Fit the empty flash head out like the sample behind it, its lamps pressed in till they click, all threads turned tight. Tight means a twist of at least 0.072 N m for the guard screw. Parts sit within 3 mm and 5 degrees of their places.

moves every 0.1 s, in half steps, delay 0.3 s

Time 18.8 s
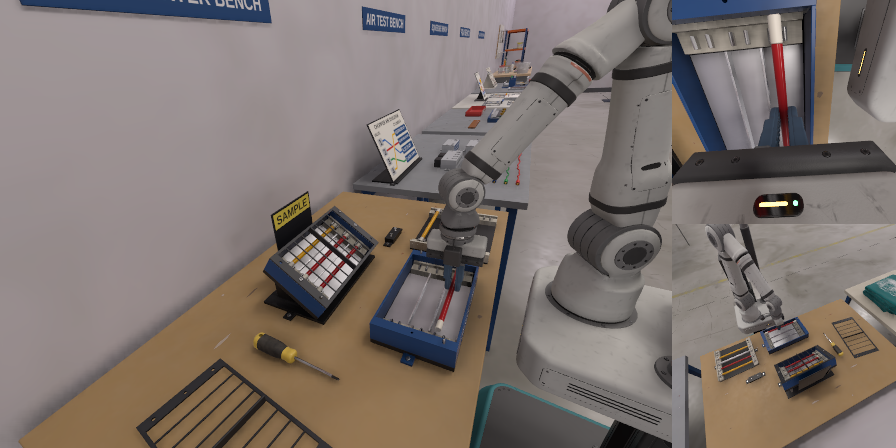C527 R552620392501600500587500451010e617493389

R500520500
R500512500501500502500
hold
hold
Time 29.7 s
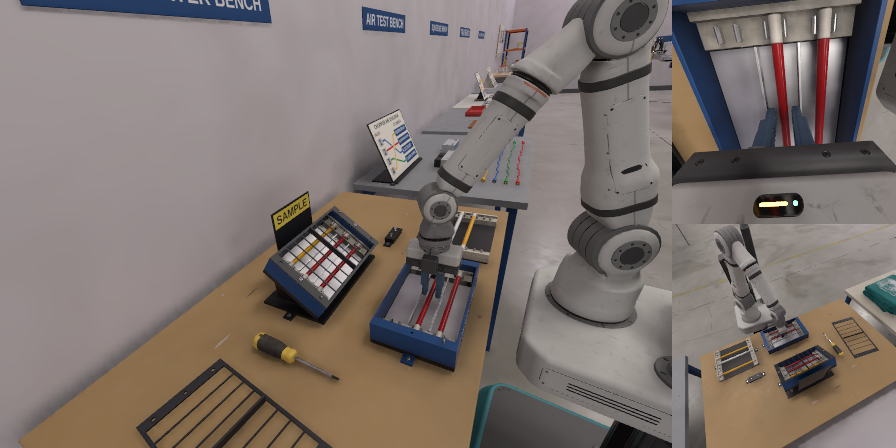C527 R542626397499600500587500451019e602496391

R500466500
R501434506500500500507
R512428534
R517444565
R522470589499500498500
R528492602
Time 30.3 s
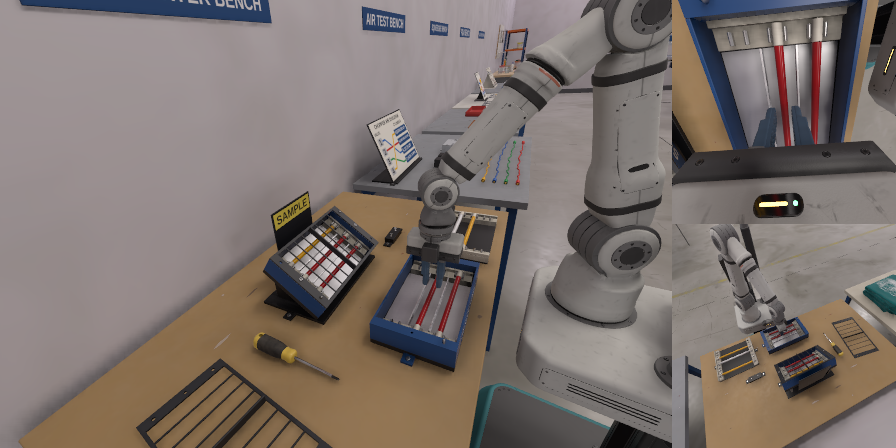C527 R543617399499600500587501451019e608495390

R531502607
R531502607
R531502607
R529502608
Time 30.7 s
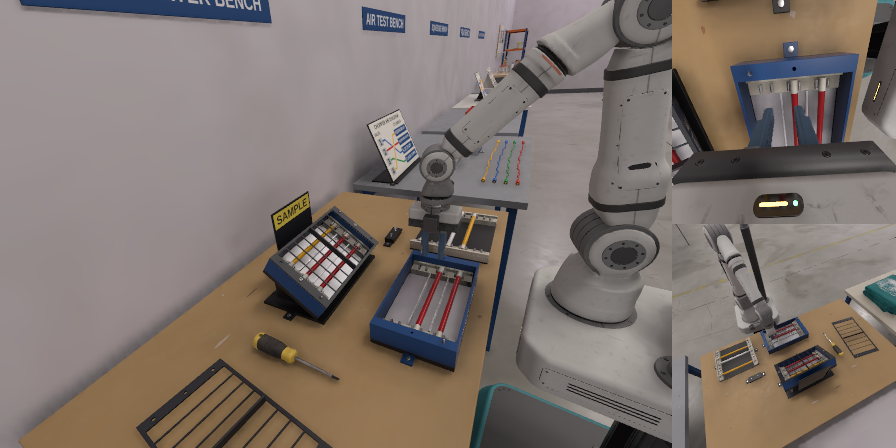C527 R548612419500600499587500451026e616494393

R529502608
R529502608
R529504608
R529504608501500502500
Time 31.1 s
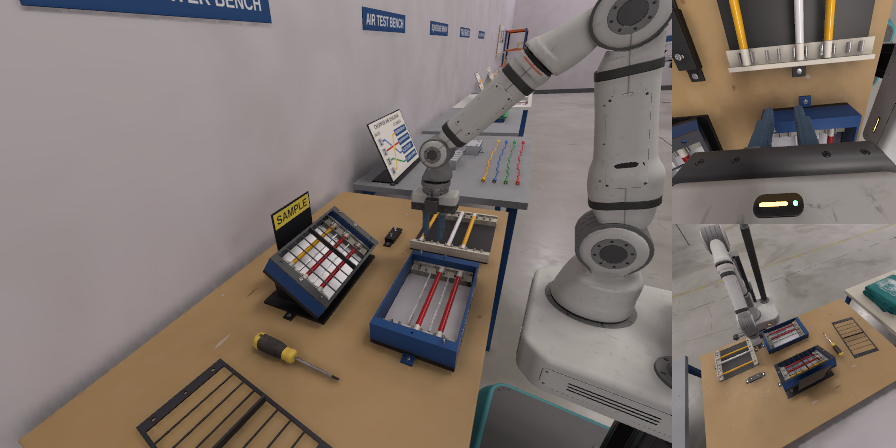C527 R555612442500600500587500451026e614494399

R530502610
R532502609
R529506603
R525510594
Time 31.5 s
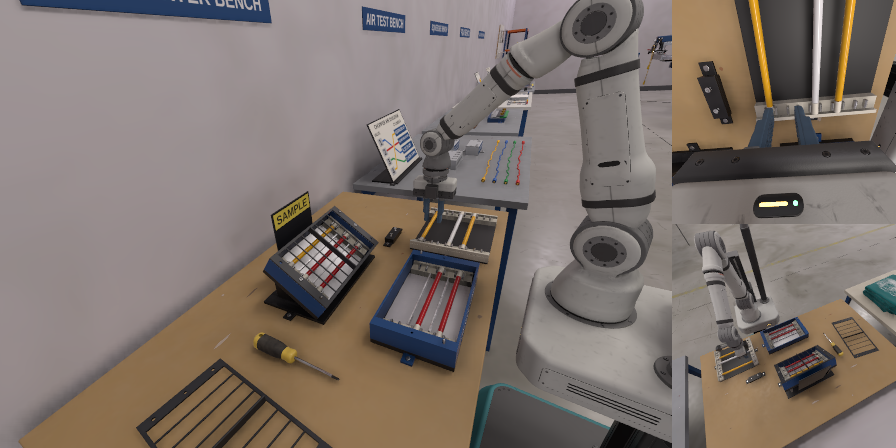C527 R562612465499600499587500451026e611496408

R517524563
R507536530
R502526510
hold
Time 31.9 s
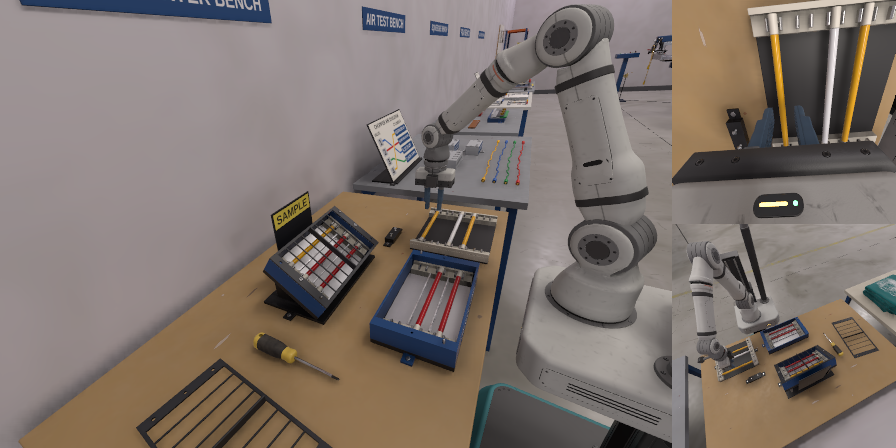C527 R569613486500600500587500451026e609500421

hold
R499500498
hold
hold
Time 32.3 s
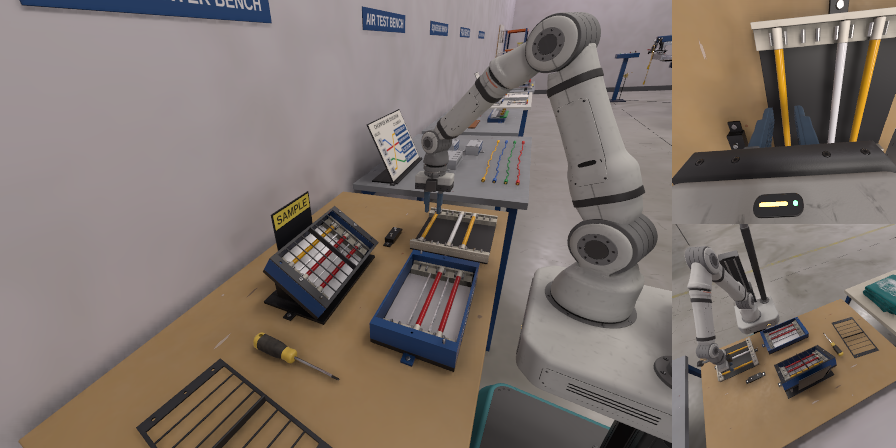C527 R569618489500600500587500451026e607502425

R498522496
R497544493
R496550495
R498538496
R501522497
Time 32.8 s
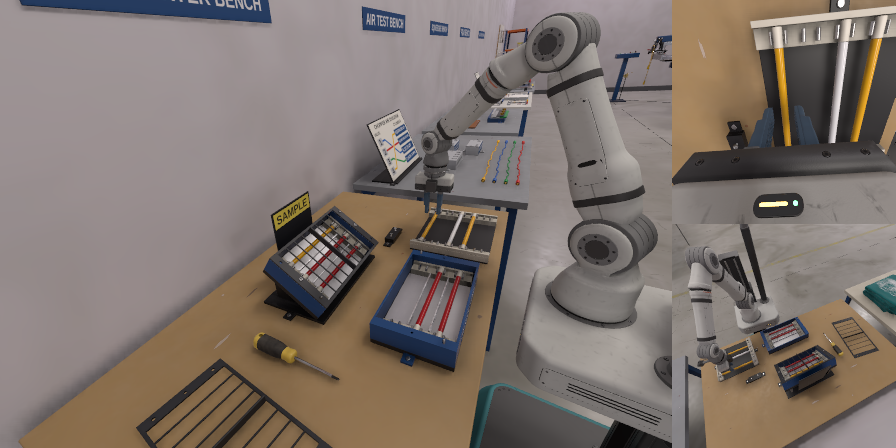C527 R569620488500600500587500451026e607503426

hold
hold
R500498500500500500474
hold
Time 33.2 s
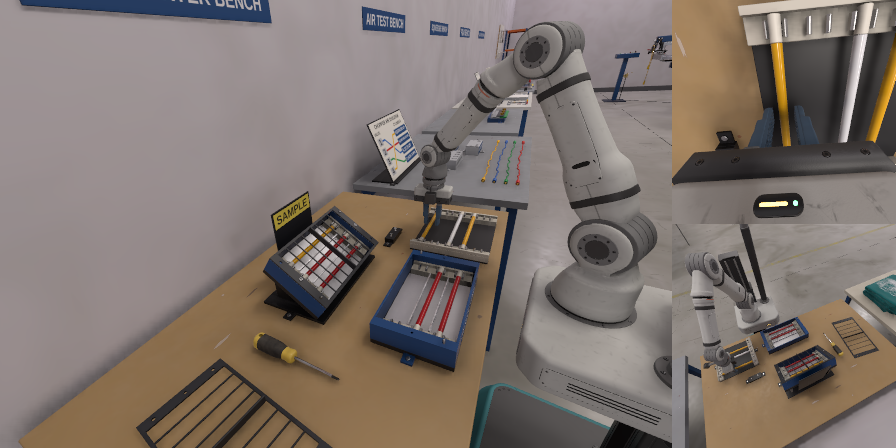C527 R569628487500600500587500451026e604505430

hold
hold
hold
hold
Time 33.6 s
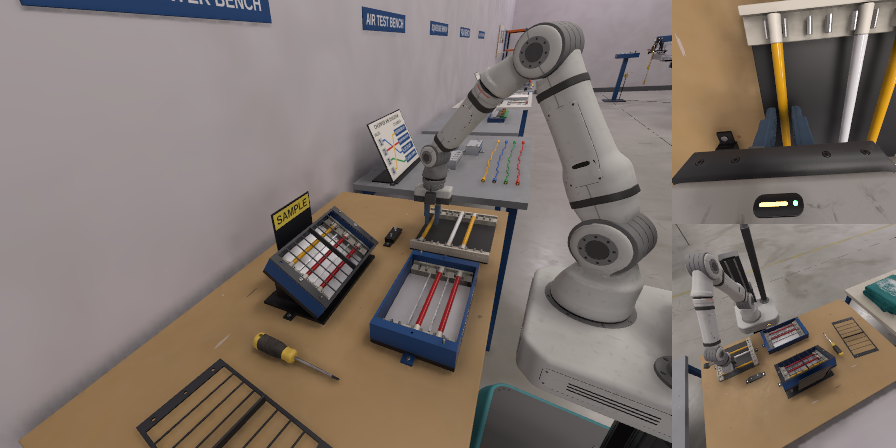C527 R569628487500600500587500451015e604505430

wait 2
R500466500
R498432496
R491416476
R480422452
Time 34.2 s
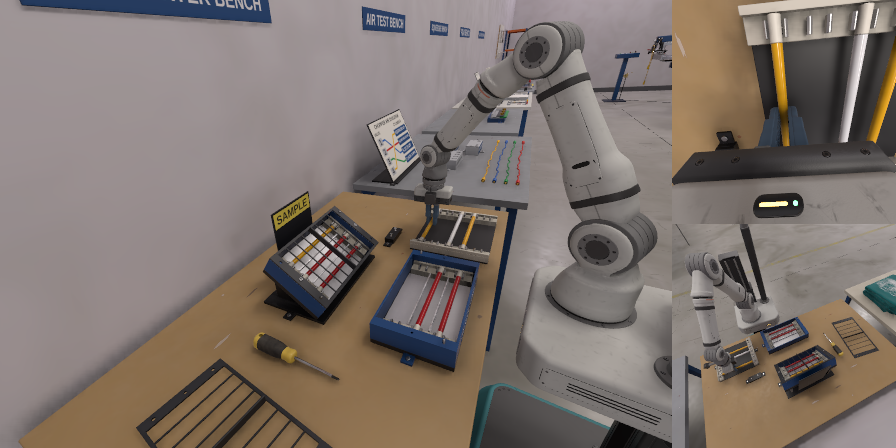C527 R569628487500600500587500451010e604505430

R469448426
R463480404
R458498398
R457502396
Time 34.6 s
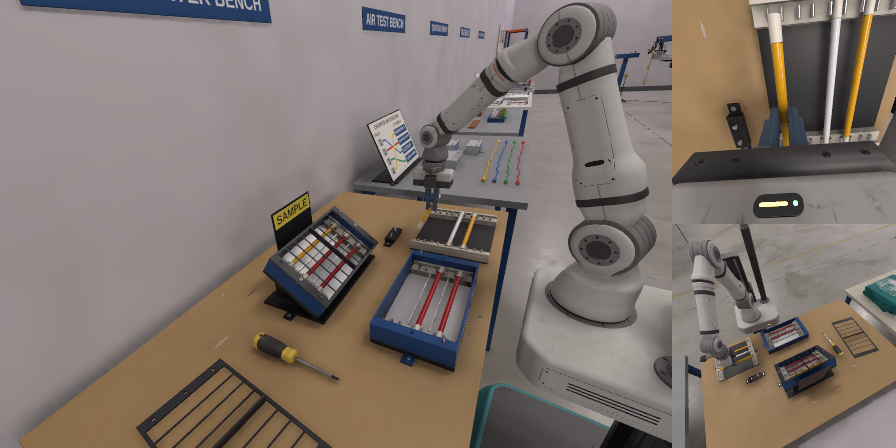C527 R565611480500600501587501451010e609500419

R457502396
R458500398
R458502398499500498500
R457502396
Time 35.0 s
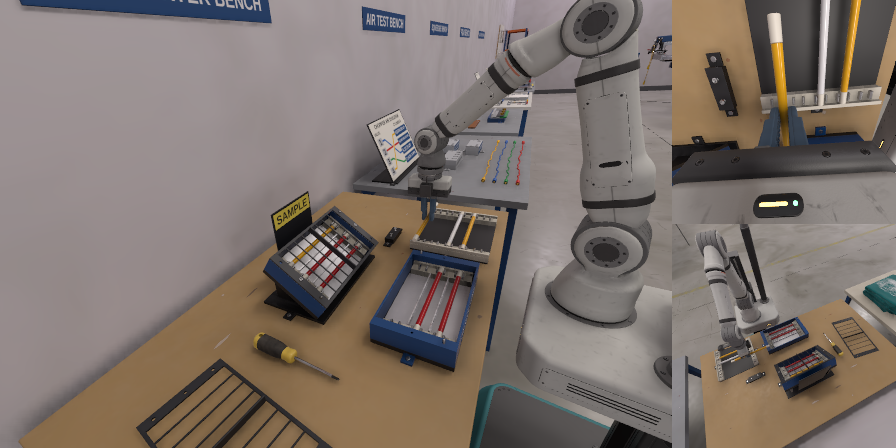C527 R556610458500600501587500451010e610496407

R456502397
R458502398
R458502398
R456502399
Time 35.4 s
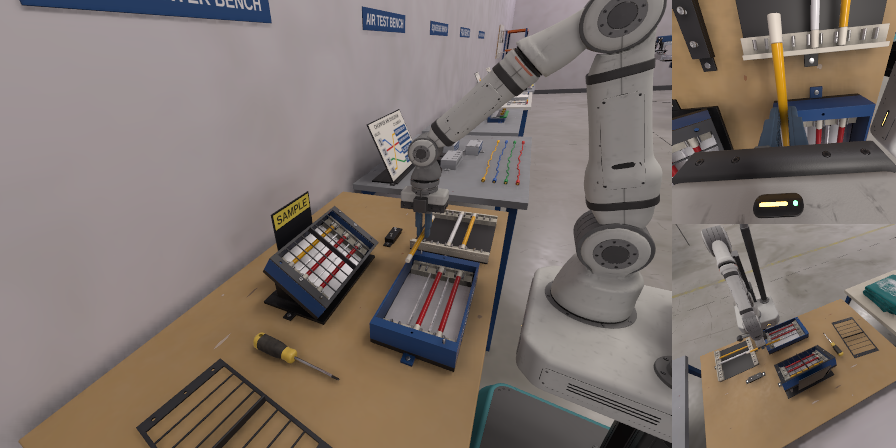C527 R546610435501600501587500451010e611495400

R458506403
R462512412
R474526441
R487538473
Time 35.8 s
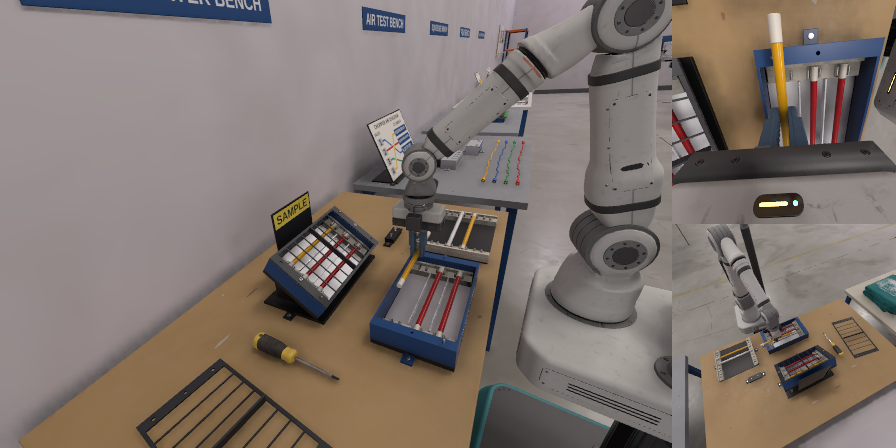C527 R537610413501600501587500451010e609495394

R495528494
hold
hold
hold
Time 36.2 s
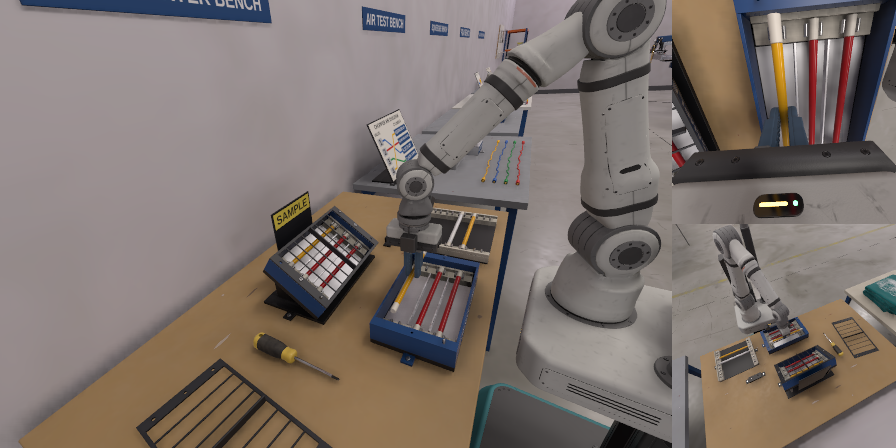C527 R532616403500600500587499451010e602496392

R501522502
R503544501
R501546502
R500534500
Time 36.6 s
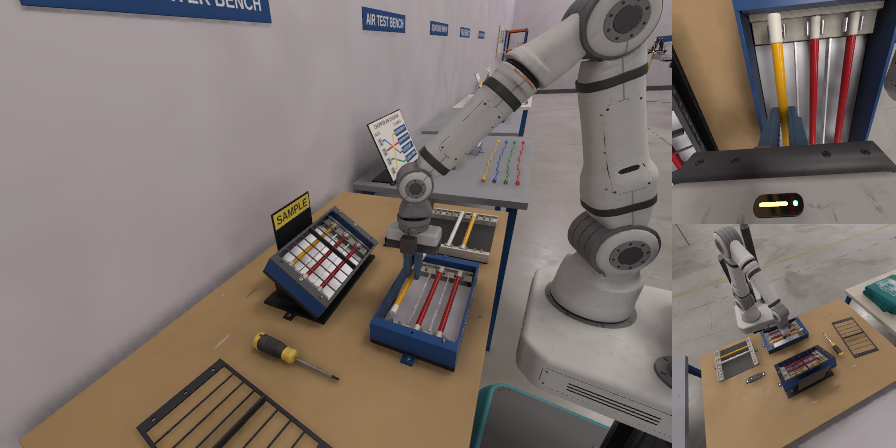C527 R532617403500600500587500451010e601497392

R502526499
R500520500
R500512500
R500512500502500499500
